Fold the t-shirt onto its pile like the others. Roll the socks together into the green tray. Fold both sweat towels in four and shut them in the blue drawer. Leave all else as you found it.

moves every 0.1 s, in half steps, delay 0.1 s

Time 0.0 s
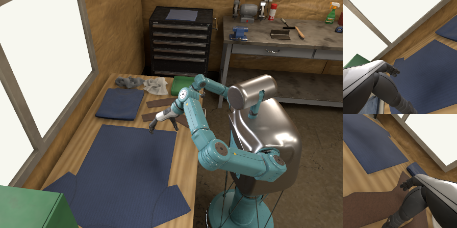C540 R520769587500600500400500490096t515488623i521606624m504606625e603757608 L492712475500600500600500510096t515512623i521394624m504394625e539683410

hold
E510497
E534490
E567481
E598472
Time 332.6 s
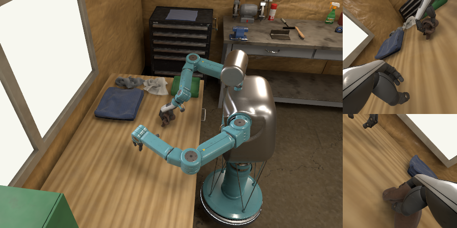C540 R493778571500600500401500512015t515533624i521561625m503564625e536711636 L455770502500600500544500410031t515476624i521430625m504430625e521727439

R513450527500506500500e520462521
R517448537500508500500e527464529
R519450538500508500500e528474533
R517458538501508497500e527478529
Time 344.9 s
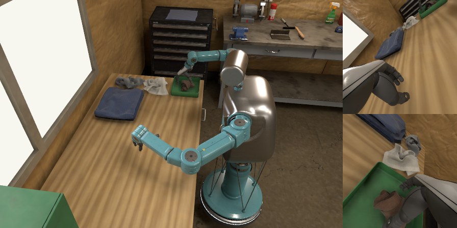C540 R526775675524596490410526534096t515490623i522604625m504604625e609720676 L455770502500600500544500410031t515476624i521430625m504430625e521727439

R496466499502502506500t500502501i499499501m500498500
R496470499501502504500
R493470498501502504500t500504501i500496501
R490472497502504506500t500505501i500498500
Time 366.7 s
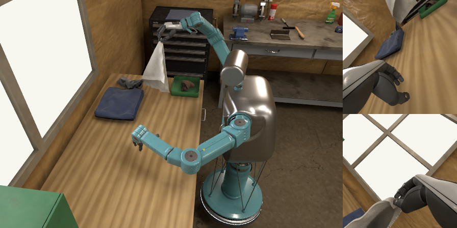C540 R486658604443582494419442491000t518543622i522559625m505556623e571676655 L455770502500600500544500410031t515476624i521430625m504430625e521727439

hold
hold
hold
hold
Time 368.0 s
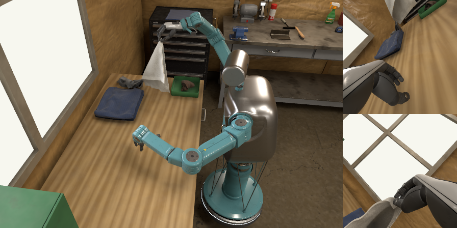C540 R486658605443582494419443491000t518543622i522559625m505556623e572676654 L456770502500600500544500410031t515476624i521430625m504430625e523727439

R480498505 B490501500
R479500505 B489501500
R477500506 B488501500
R474500505 B487500500
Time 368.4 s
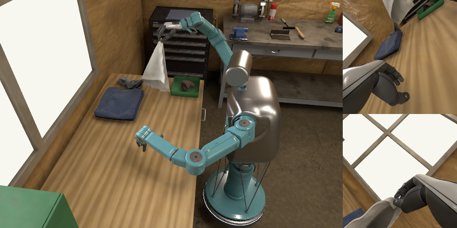C540 R486658604443582494419443491000t518543622i522559625m505556623e574676652 L461770501500600500544500410031t515476624i521430625m504430625e527727438

R472498505 B486500500
R471500508 B485501500
R468500507 B484501499
R468498505 B484501499
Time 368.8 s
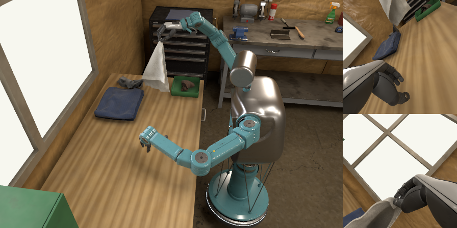C540 R486658605443582494419443491000t518543622i522559625m505556623e577677649 L466770500500600500544500410031t515476624i521430625m504430625e533727437

R468498507e487498487 B484501500
R468500507e487498487 B484501500
R468500507e487496486 B483501500
R467500509 B483501500
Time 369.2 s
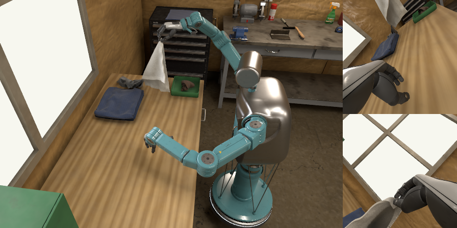C540 R486658604443582494419443491000t518543622i522559625m505556623e580676644 L473770498500600500544500410031t515476624i521430625m504430625e540727435

R468500507 B484501500
R468500507 B484501500
R468500507 B485501500
R472498505 B486501500
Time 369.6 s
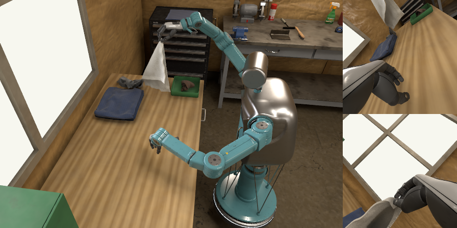C540 R486658604443582494419443491000t518543622i522559625m505556623e584676639 L480770497500600500544500410031t515476624i521430625m504430625e547727434

R472498505 B486501500
R474500505 B487501500
R479500505 B488501500
R479500505 B490501500
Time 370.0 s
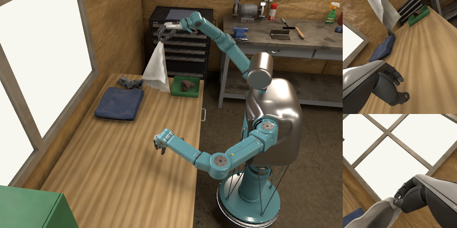C540 R486658604443582494419443491000t518543622i522559625m505556623e586676634 L486770495500600500544500410031t515476624i521430625m504430625e553727432

R480500505 B491501500
R484498503 B492500500
R488498502 B493500500
R491500503 B495500499
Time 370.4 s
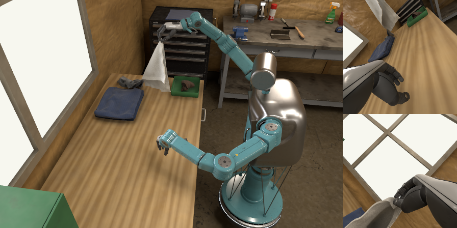C540 R486658604443582494419443491000t518543622i522559625m505556623e587677630 L490770494500600500544500410031t515476624i521430625m504430625e557727431

R492502501 B496500499
hold
hold
R500498500
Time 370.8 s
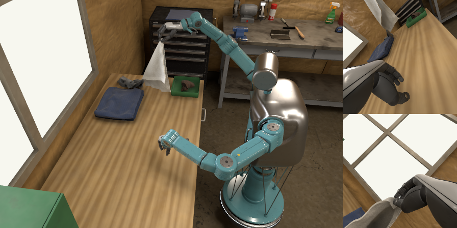C540 R487658605443582494419443491000t518543622i522559625m505556623e588677628 L492770494500600500544500410031t515476624i521430625m504430625e559727431

hold
hold
hold
hold
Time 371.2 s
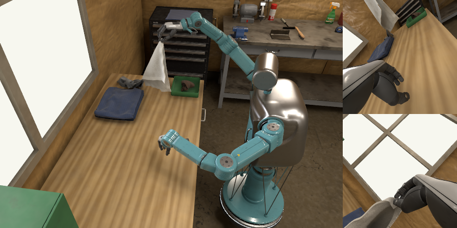C540 R487658605443582494419442491000t518543622i522559625m505556623e588677628 L492770494500600500544500410031t515476624i521430625m504430625e558727431

hold
L501498502502496499500
L501494504506492500500t500501500i500499500m500499500
L501490510513486500500
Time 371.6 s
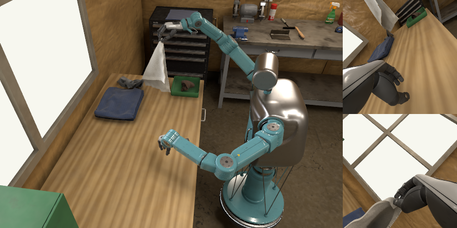C540 R487658605443582494419442491000t518543622i522559625m505556623e588677628 L492770495500600500545500411031t515476624i521430625m504430625e559727431

L503484516519482500500t500502500i500498500m500499500
L503478522523476499500i500499500
L502474525527472497500i500499500m500499500
L503474528528470497500
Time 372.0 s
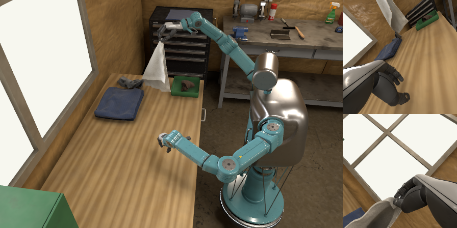C540 R487658605443582494419442491000t518543622i522559625m505556623e588677628 L493767498500599513556510418034t515478624i521428625m504429625e561728428

L505472532527472497500t501502500i500498500m500498500
L505468534527472497500
L504466537527472497500t500502500i500498500m500498500
L505466539528474495500
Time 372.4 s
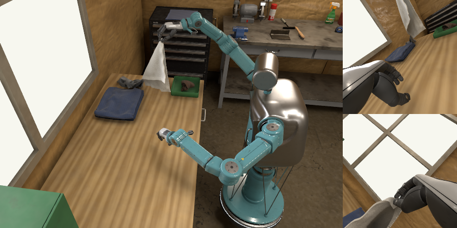C540 R487658605443582494419442491000t518543622i522559625m505556623e588677628 L493761505498595531572523435037t515479624i521427625m504427625e563728425

L504466541528474495500t500502500i500499500m500498500
L504466543528474495500i500499500
L505464545528474495500t500502500i500498500m500498500e494498506
L506462547527476493500
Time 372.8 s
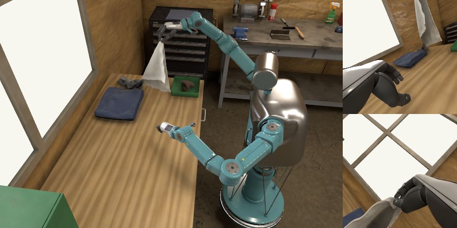C540 R487658605443582494419442491000t518543622i522559625m505556623e588677628 L494753515493587548584532455041t515481624i521426625m504425625e564729425

L504460547527476493500t500502500i500498500m500498500
L504460549526476491500
L505460551526478491500t500502500i500498500m501498500
L505460551526478491500
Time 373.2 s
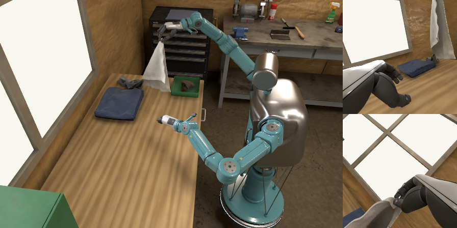C540 R487658605443582494419443491000t518543622i522559625m505556623e588677628 L495744525488577563591534477044t515483624i521423625m504423625e561730428

L503458552526478491500t500503500i500498500m500498500
L504458554526478491500t500502500
L504456556526480491500t500503500i500498500m500498500
L504454560526480489500e473508558
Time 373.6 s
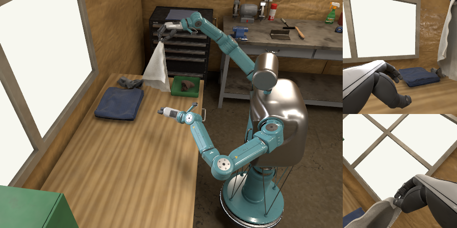C540 R487658605443582494419443491000t518543622i522559625m505556623e588677628 L495735537482565574595530497049t515485624i521421625m504421625e556734437

L503450563526482489500t500502500i500498500m500498500e472502567
L502448567526482489500i500498500e473500575
L503448571526482489500t500502500i500498500m500498500e473500581
L503444575526484491500t500502500i500498500m500498500e477496586
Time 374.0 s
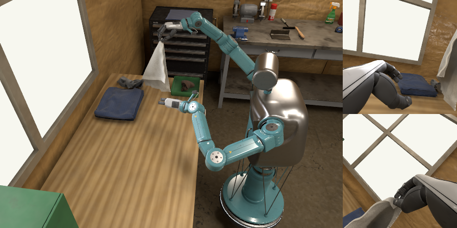C540 R487658605443582494419442491000t518543622i522559625m505556623e588677628 L496725550476552582597521515053t515487624i521419625m504419625e551735450

L503442575526484491500t500503500i500498500m500498500e482492589
L501446570524486490500i500498500m500498500e487486585
L502454561522488490500i500498500e492484575
L500468544517492494500
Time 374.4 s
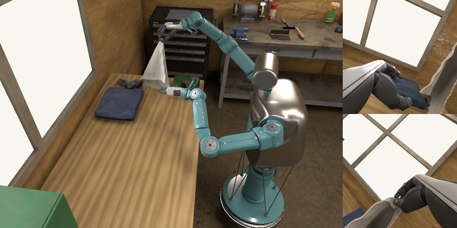C540 R487658605443582494419442491000t518543622i522559625m505556623e588677628 L496712566470538587595509529058t515490624i521417625m504417625e546733469

L501478527509496497500
L502490512504498499500
hold
hold
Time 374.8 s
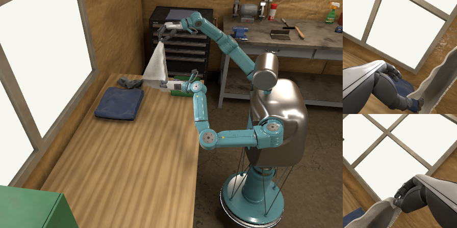C540 R487658605443582494419442491000t518543622i522559625m505556623e588677628 L496707572467532589594503533059t515490624i521416625m504416625e546731477

hold
L500500500
hold
hold
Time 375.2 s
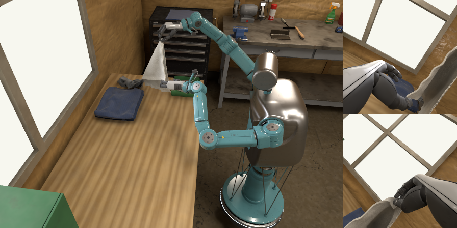C540 R487658605443582494419442491000t518543622i522559625m505556623e588677628 L496707572467532589594504534059t515490624i521416625m504416625e546731477

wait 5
L498502507
L494506515t501499500
L489512529i500502500m500501500
L484516539t500497500i500503500m500503500
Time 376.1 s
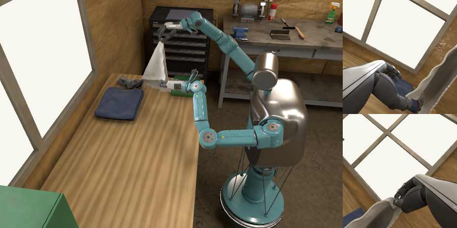C540 R487658605443582494419442491000t518543622i522559625m505556623e588677628 L495708574467532589594504533059t515490624i521416625m504416625e546731478

L484516546t500495500m500502500
L484516546t501486499i500508499m500504499
L486516541t500497500i500503500m500504500
L488514534t500491499i500507499m500505499
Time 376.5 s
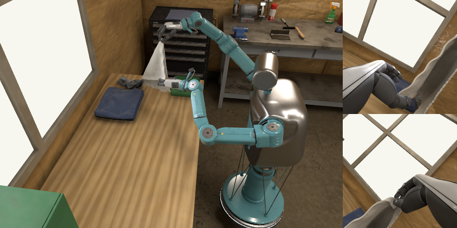C540 R487658605443582494419443491000t518543622i522559625m505556623e588677628 L492711583467532589594504533050t515484624i521420625m504419625e547732487

L488510527t499502501i500501501m500501501e503492522
L491508522t500499500i500504500m500504500
L493506517t500499500i500501500m500501500
L496504514t501487498i500509499m500505499
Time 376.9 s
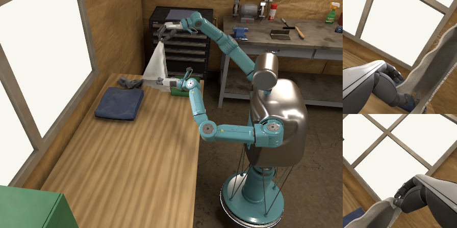C540 R487658605443582494419443491000t518543622i522559625m505556623e588677628 L489713589467532589594504533042t515480624i521425625m504423625e548731492

Lt500501500i500500501m500500501
Lt500492498i500506499m500504499
Lt499506501i500497500m500501500
L500500500t500504501i500499500m500502500
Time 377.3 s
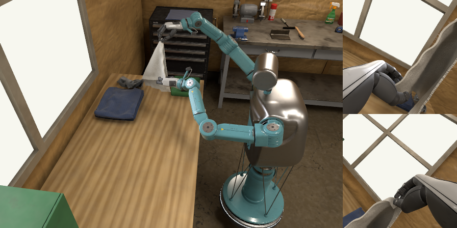C540 R487658605443582494419442491000t518543622i522559625m505556623e588677628 L489714591467532589594504533033t515475623i521429625m504426625e548730494

Li500497501
hold
hold
hold
Lt500498500i500502500
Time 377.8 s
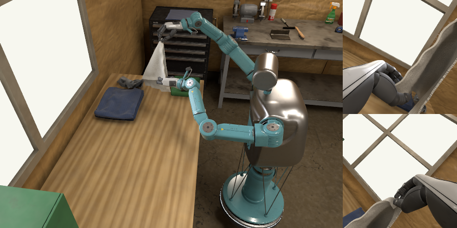C540 R487658605443582494419442491000t518543622i522559625m505556623e588677628 L489714591467532589594504533036t515479624i521428626m504428625e548730494

Lt500491499i500506499m500503500
Lt500497500i500503500m500502500
Lt500493499i500505499m500502500
Lt501485496i500510497m500505498
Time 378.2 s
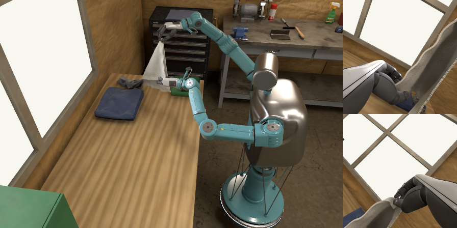C540 R487658605443582494419442491000t518543622i522559625m505556623e588677628 L489714591467532589594504533028t515474624i521432625m504430625e548730494

Lt500499500i500502500m500504500
Lt501493498i500505499m500503499
Lt499508502i500496502m500499501
Lt500504502i500498501m500499501
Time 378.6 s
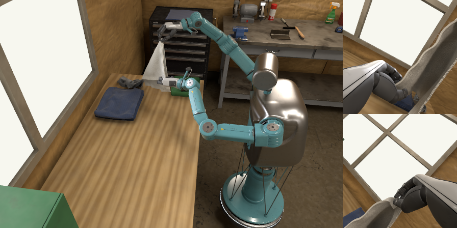C540 R487658605443582494419442491000t518543622i522559625m505556623e588677628 L489714591467532589594504533015t516466622i521438624m504434624e548730494

Lt500495499i500504499m500503500
Lt500500501i500501500m500501500
Lt500497500i500502500m500501500
Lt501490497i500506498m500503499
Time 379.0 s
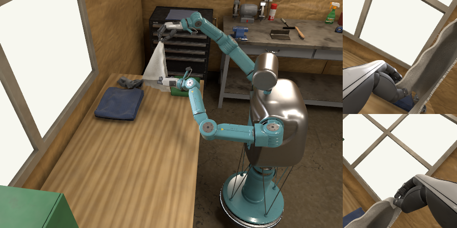C540 R487658605443582494419442491000t518543622i522559625m505556623e588677628 L489714591467532589594504533016t515467624i521438625m504435625e548730494

Lt500499500i500502500m500504500
Li500500501
Li500496502m500499501
Lt501488497i499507498m500503499
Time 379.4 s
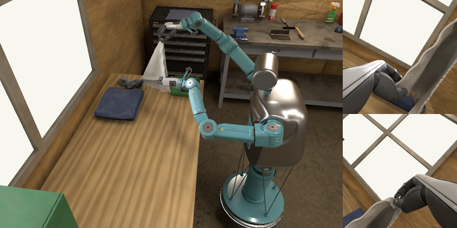C540 R487658605443582494419442491000t518543622i522559625m505556623e588677628 L489714591467532589594504533011t515465624i521440625m504438625e548730494

Lt500501500i500501500m500502500
Lt500500501i500502500m500504500
Lt499505502i500499501m500501501
Lt501488496i500508497m500503498
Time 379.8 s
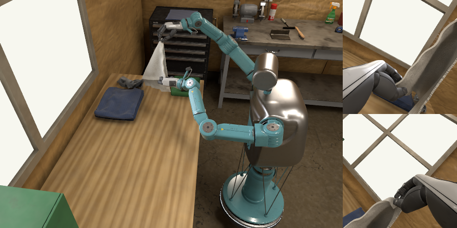C540 R487658605443582494419442491000t518543622i522559625m505556623e588677628 L489714591467532589594504533008t515464624i521442625m504440625e548730494

Lt503473488i499517493m500508496
Lt500498501i500502501m500504501
Lt499505502i500496502m500502502
Lt501489497i500506498m500502500
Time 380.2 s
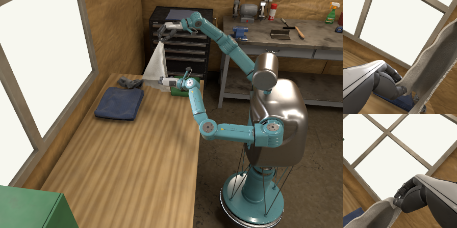C540 R487658605443582494419442491000t518543622i522559625m505556623e588677628 L489714591467532589594504533003t516461624i521444625m504444625e548730494

Lt503472487i499518492m500508495
Lt505462479i498526487m501512493
hold
hold
hold
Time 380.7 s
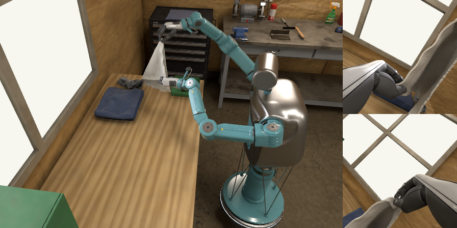C540 R487658605443582494419442491000t518543622i522559625m505556623e588677628 L489714591467532589594504533000t516460624i522445625m505444625e548730494

hold
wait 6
R504498499 L501498497498500501500
R508498497 L505494490496502501500
R514496497499498498500 L510488480491502503500
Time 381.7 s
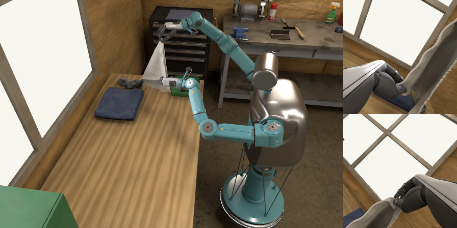C540 R487658605443582494419443491000t518543622i522559625m505556623e588677628 L489714591467533589594504533000t516460624i522445625m505444625e548730494

R520494495501496497500 L515482469487502505500
R526492491501496497500 L519478464484504503500
R531494491501496497500 L522474459482504504500
R531494491501496497500 L525472455480504505500
